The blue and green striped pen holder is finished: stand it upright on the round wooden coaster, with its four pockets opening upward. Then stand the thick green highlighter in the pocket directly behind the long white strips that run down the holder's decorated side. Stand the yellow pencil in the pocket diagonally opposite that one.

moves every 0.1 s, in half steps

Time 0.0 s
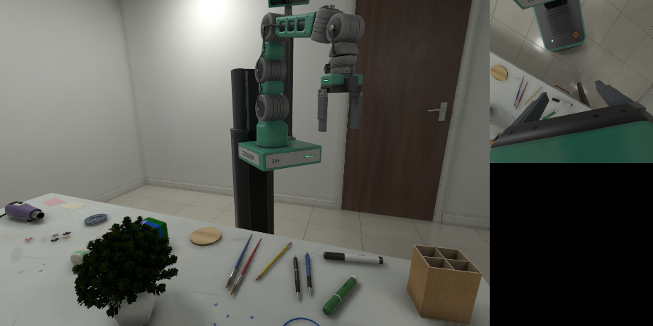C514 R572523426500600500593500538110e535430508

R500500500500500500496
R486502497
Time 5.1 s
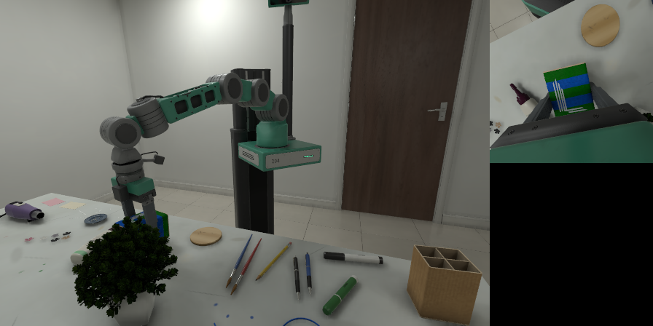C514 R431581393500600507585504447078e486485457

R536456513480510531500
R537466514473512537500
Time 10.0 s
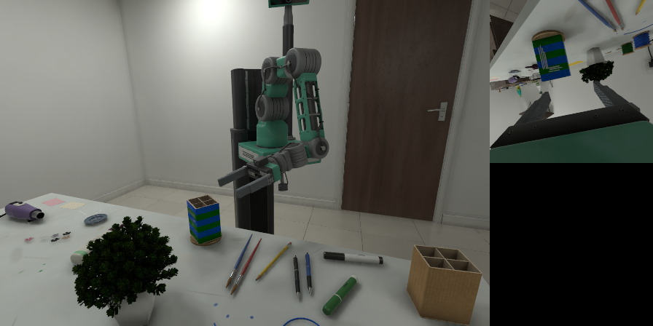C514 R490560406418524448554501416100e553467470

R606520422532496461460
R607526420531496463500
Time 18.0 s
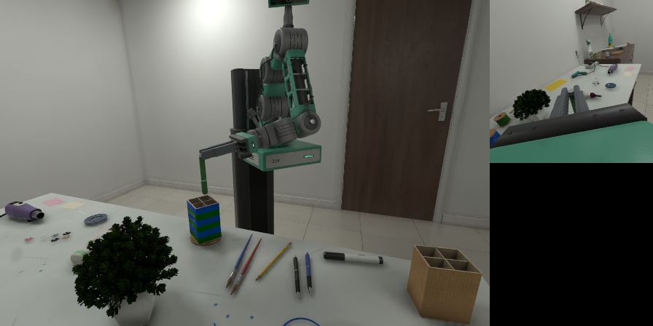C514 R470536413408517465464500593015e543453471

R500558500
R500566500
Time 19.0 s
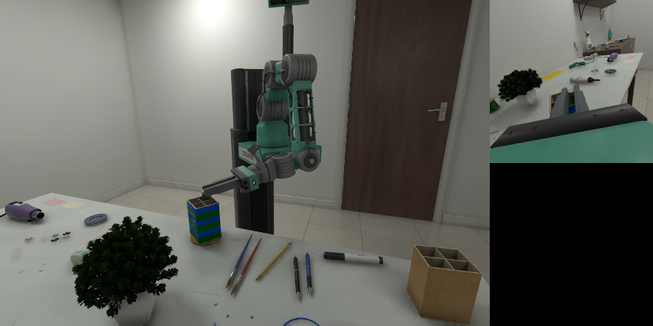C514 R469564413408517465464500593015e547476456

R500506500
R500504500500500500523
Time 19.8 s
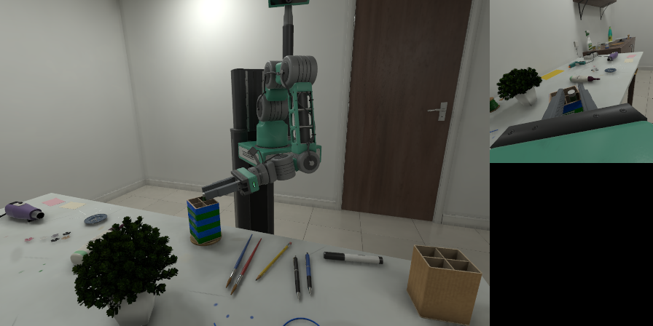C514 R469565413408517465464500593038e547477456

hold
hold
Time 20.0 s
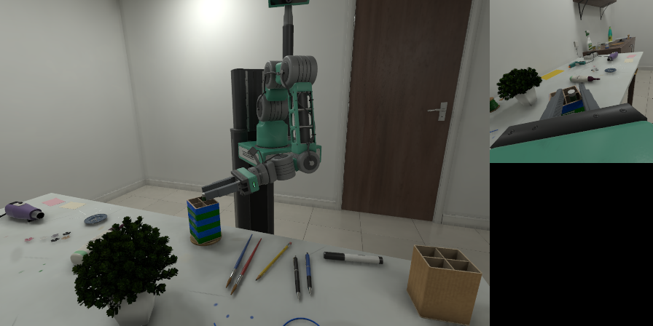C514 R469565413408517465464500593038e547477456

hold
R517488506
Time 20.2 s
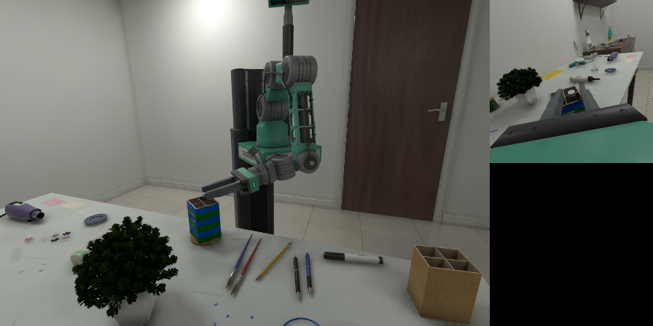C514 R469565413408517465464500593038e547477456

R536474511501500498500
R567464510505498493500
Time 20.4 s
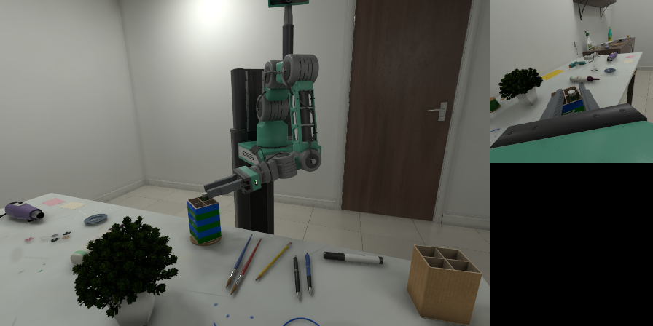C514 R472563413408517465464500593038e549475458

R587466503511496487500
R590484487521494478500
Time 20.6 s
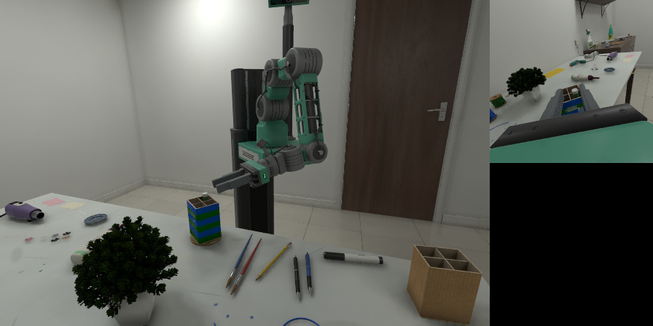C514 R480559414409522464463499593038e553469462

R583506473529492468482
R572524461534490459500
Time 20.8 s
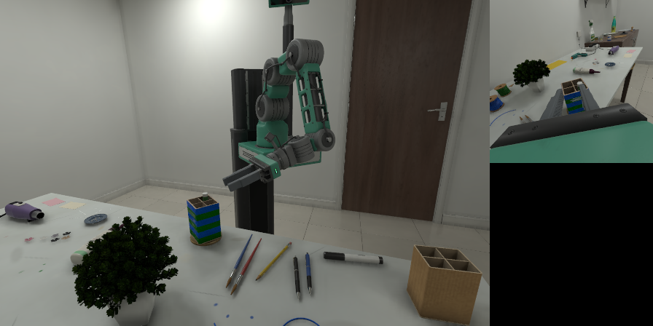C514 R488559412413533464460494592038e554461467

R569532458535488458500
R571536454535484458500
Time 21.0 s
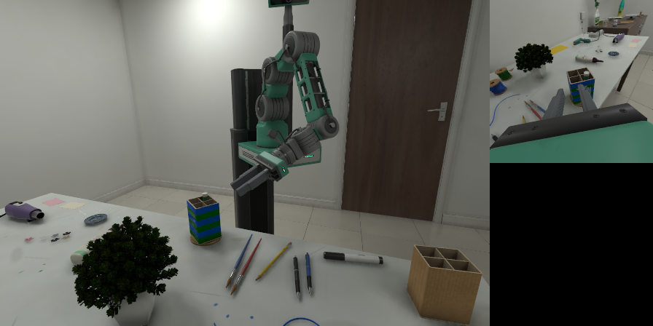C514 R495562408419548466456490589028e551455471

R571542452533482457500
R572544450534482455500
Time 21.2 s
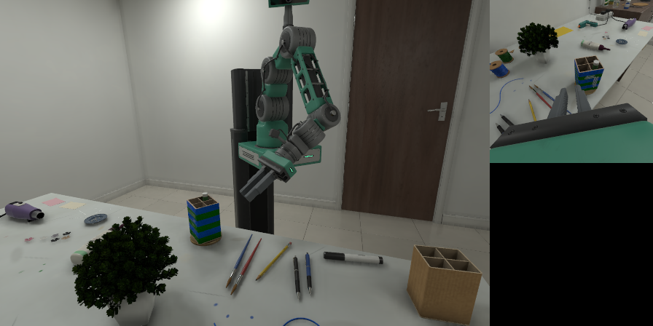C514 R501566403429562467449486585020e548451473

R570546451531480456500
R569548453529478456500
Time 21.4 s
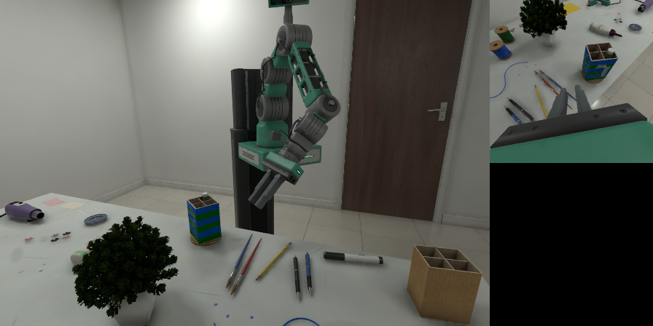C514 R508571399440575471442485580020e546449473

R566550456528478455500
R562550459528478455500
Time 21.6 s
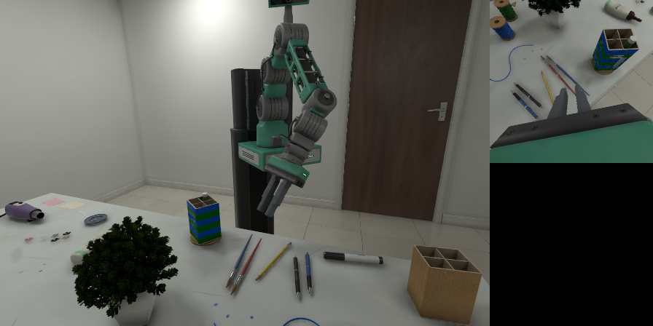C514 R514575395453585474435487575020e543449471

R556550463525478456500
R548546473522478459500
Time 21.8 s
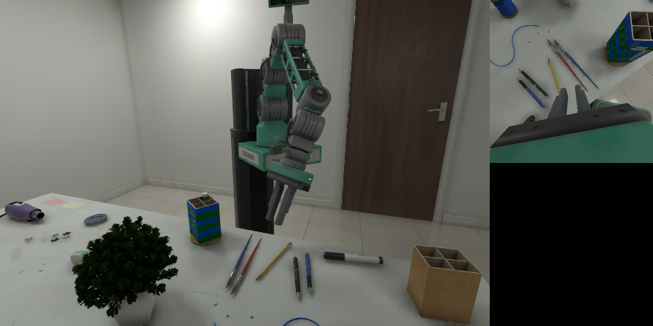C514 R520580391468592479428490569020e540451468

R539538482518482464500
R527528491512486473500
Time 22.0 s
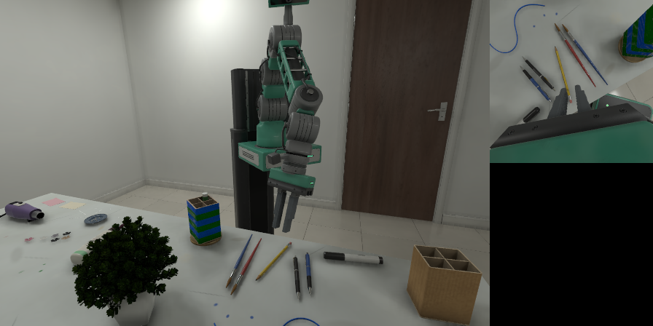C514 R524584389480597483423495563020e536452466

R515520495508492479500
R507510498
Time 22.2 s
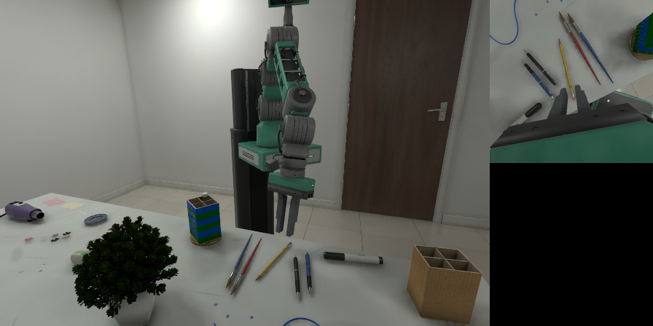C514 R526586388487598486420498561020e534454464

hold
hold
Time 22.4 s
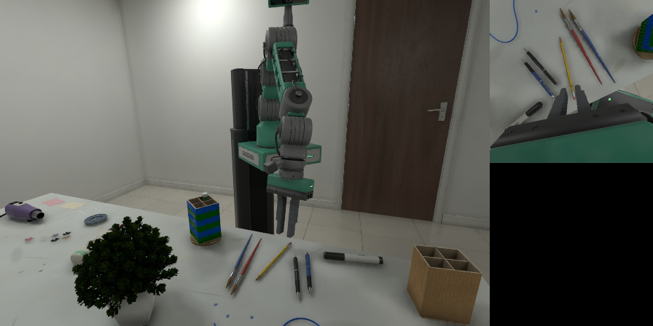C514 R526586388489598486420500560020e534454464

R500500500500498500500
hold
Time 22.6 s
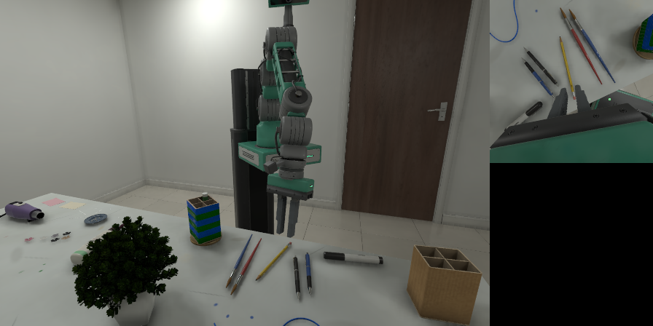C514 R526586388489598486420500560020e534454464

hold
hold
R502514501
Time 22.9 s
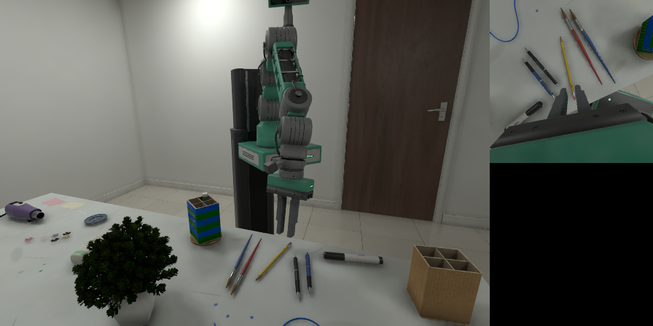C514 R526586388489598486420500560020e534454464

R502528501
R501544503
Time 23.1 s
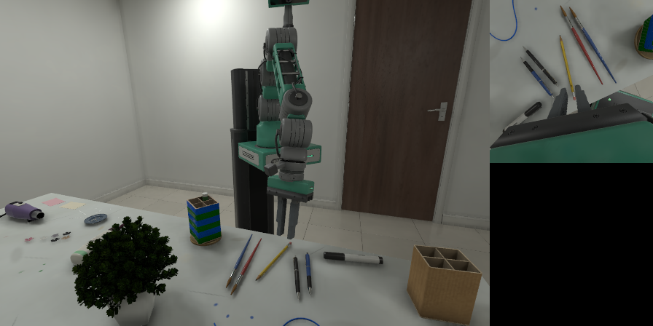C514 R526588388489598486420500560020e534455463

R500548500
R500542500
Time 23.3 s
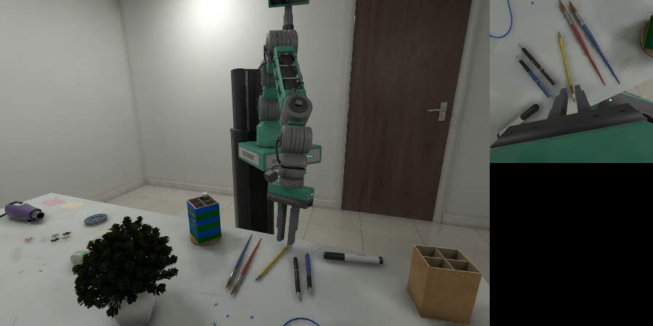C514 R526593388489598486420500560020e534457461

R500530500
R500516500
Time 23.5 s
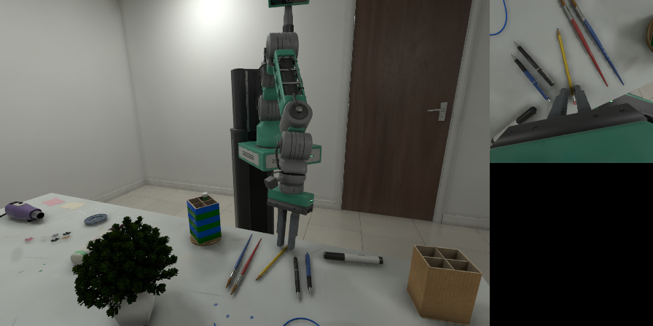C514 R526596388489598486420500560020e534459459

R500508500500500500480
R500504500
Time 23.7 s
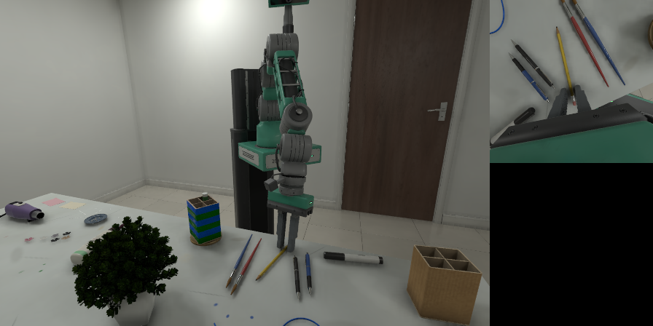C514 R526597388489598486420500560020e534460459

R500502500
R500502500
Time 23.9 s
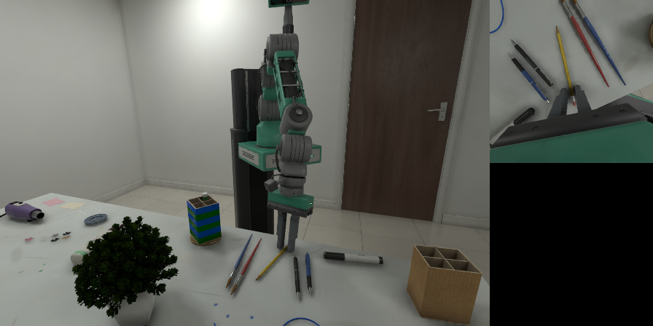C514 R526597388489598486420500560017e534460459

hold
hold
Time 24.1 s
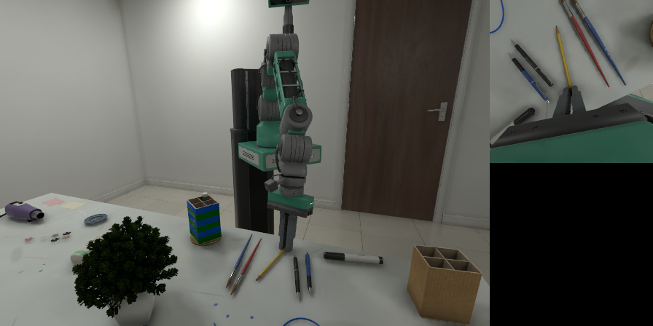C514 R526597388489598486420500560007e534460459

hold
hold
R497478501
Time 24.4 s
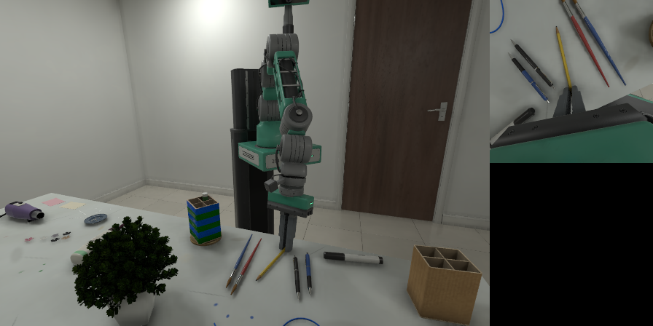C514 R526597388489598486420500560007e534460459

R495452502498504499500
R482414502493518502500
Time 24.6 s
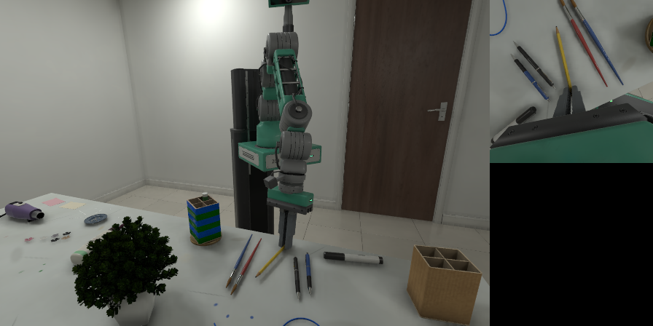C514 R526594388489598486420500560007e534458461

R469396508488534504500
R457390507479556505500
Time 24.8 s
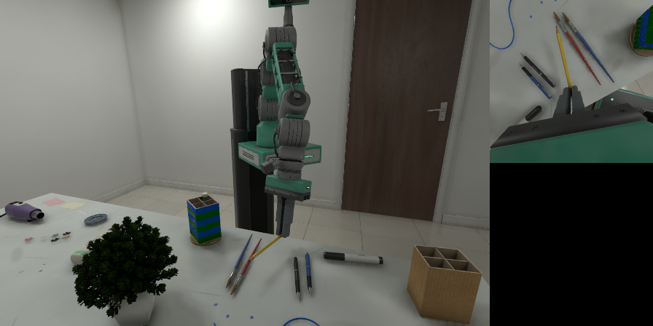C514 R524584389487598483426502567007e533452466

R450396509470572506500
R447408510463582503500
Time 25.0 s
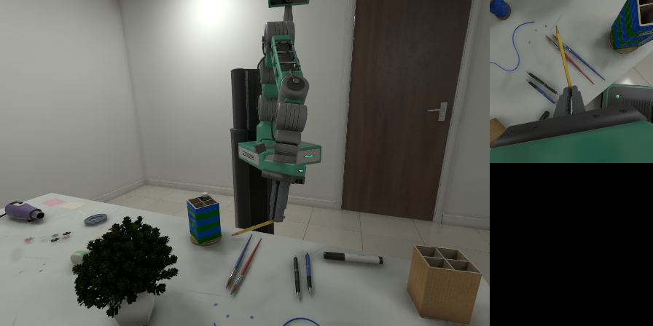C514 R519574390481596478443508582007e533446473

R447418510459584502500
R445426509456582498500
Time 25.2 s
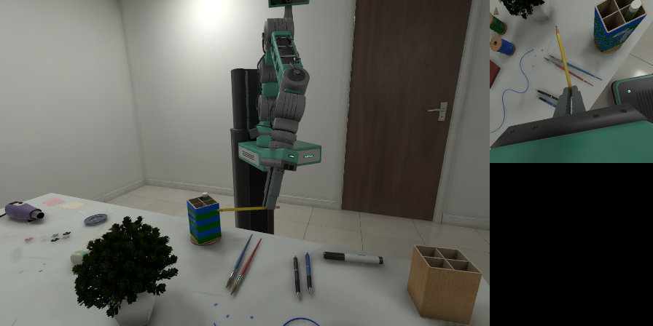C514 R514566391474592471467520592007e534442480

R443428511452580497500
R441430510449578494500
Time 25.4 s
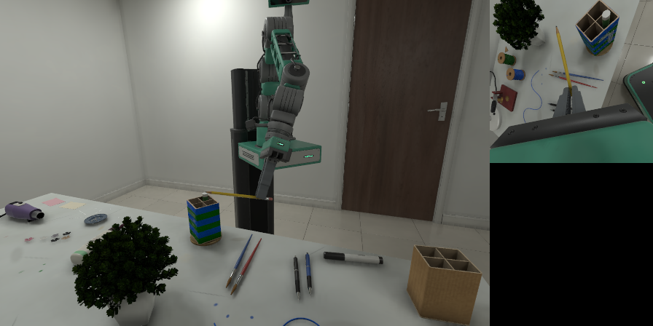C514 R509559391466588465492534594007e534440485

R438430511444576490500
R438436513443572487500
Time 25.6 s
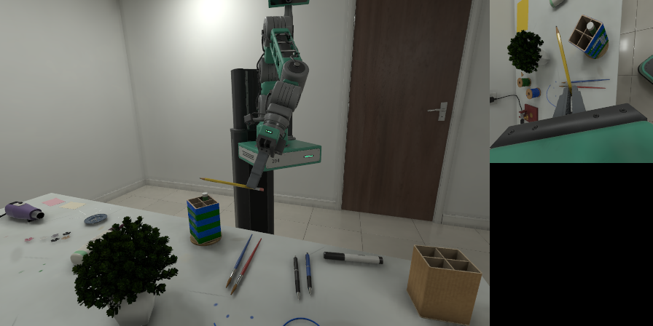C514 R503552392459582459516550585007e534438490

R437438515441568486500
R438440513438566483500
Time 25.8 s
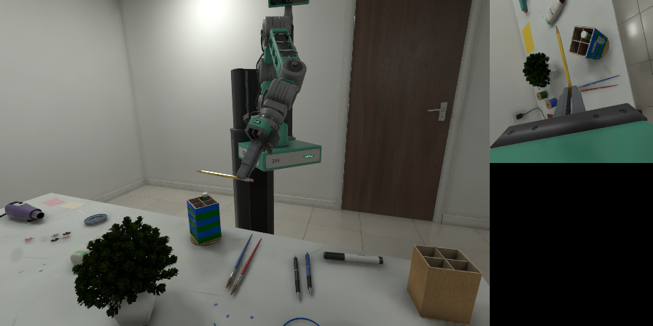C514 R497547394453575454536564568007e533437495

R438442513434564482500
R438448513431560478500
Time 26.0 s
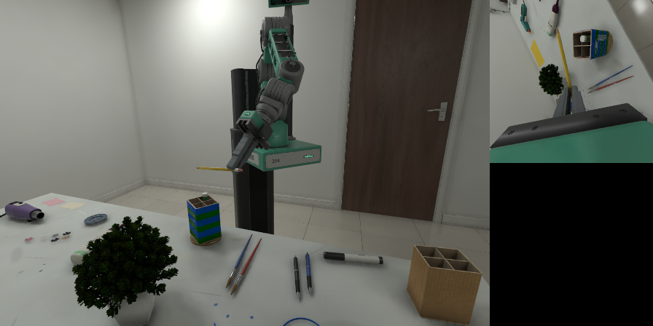C514 R491541395447568449552573544007e533436498

R440452512429556478500
R442456512426552475500
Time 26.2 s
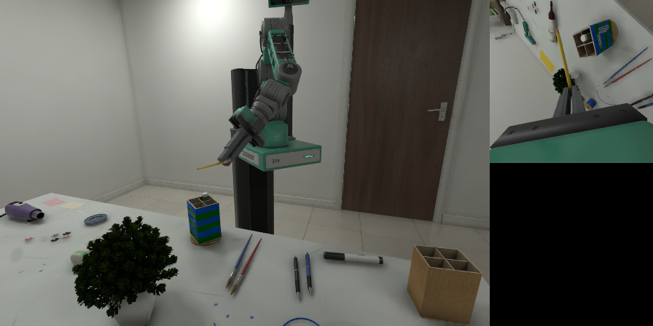C514 R485536396442560445563576516007e533436501

R445462511424548474500
R448466513423544471500
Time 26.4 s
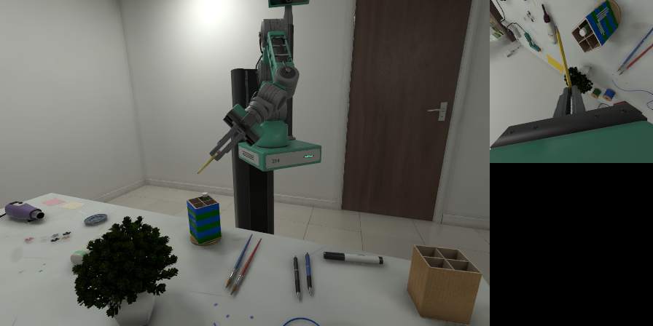C514 R480532398437550441570570486007e532437502

R453472512421540471500
R458478510420536468500
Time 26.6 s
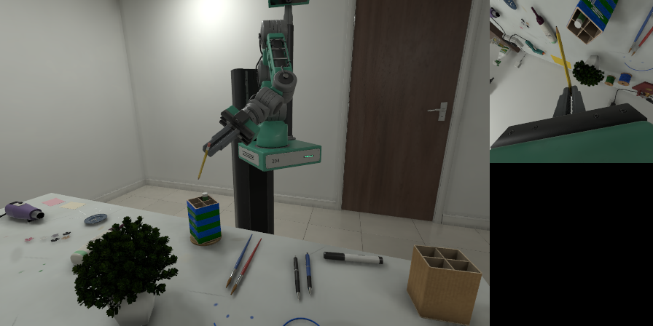C514 R475530399433541438572557460007e532438501

R460484509420532468500
R467490507426526470500
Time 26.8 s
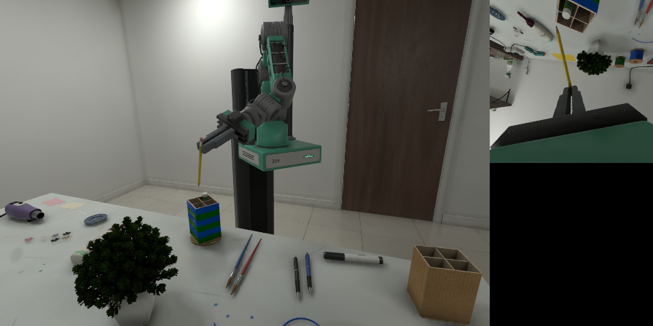C514 R471528400430532436572536440007e532440499

R476496506434520475500
R486498503451512482500
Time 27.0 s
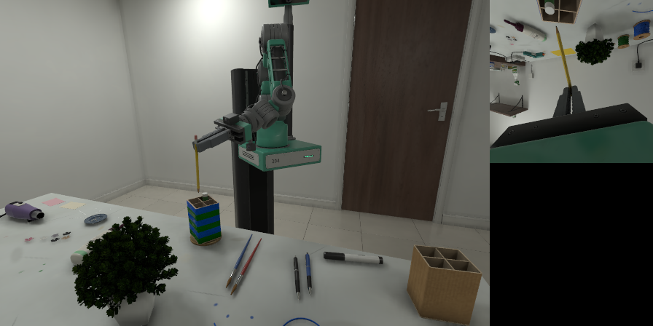C514 R469527400428523434569515430007e532443495

R490500503466508487500
hold
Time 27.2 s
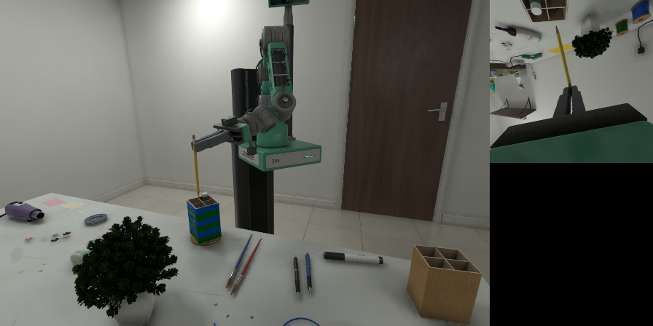C514 R468527400427518434568503427007e532445493

R497500501493502497500
R500500500
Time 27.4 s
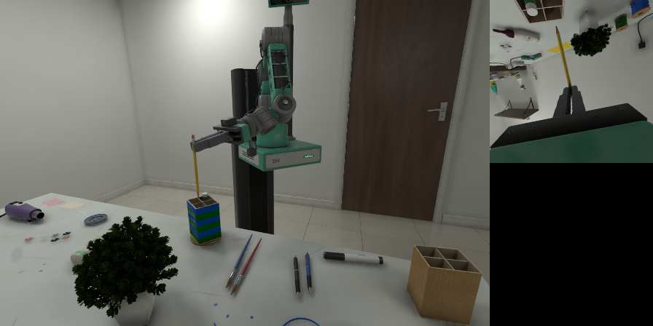C514 R468527401427517434567500426007e533446492

hold
hold
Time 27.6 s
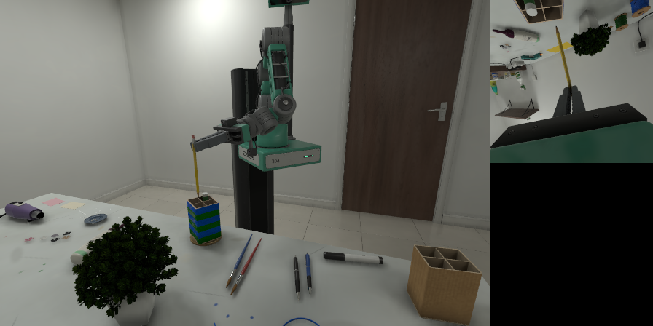C514 R468527401427517434567500426007e533446492

R500518500
R500540500
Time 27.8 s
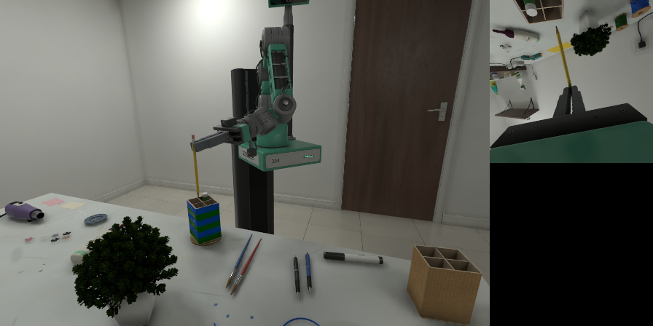C514 R468528401427517434567500426007e533446492

R500564500
R501574498
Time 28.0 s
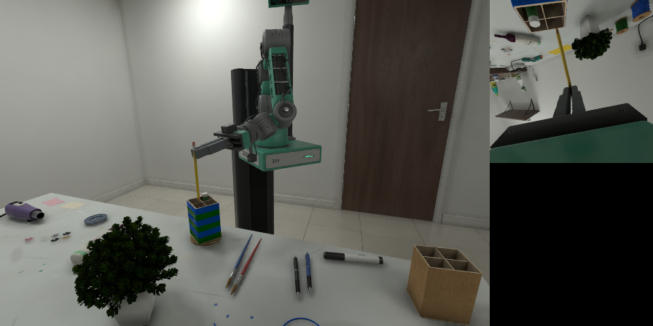C514 R468534400427517434567500426007e533450487

R500582500
R500582500
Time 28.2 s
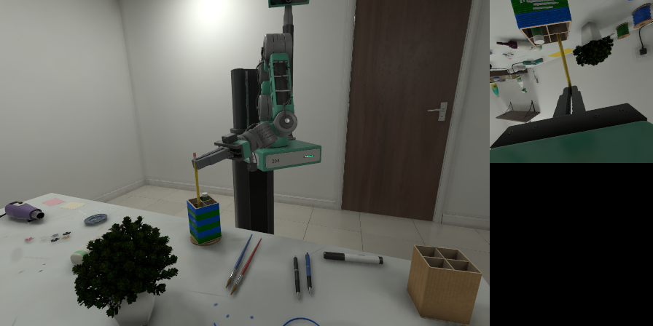C514 R468541400427517434567500426007e533455481

R500582500
R502578501
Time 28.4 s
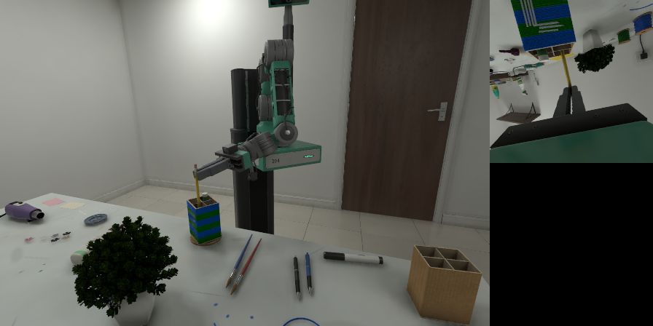C514 R468549400427517434567500426007e534462476

R502562501
R499544502
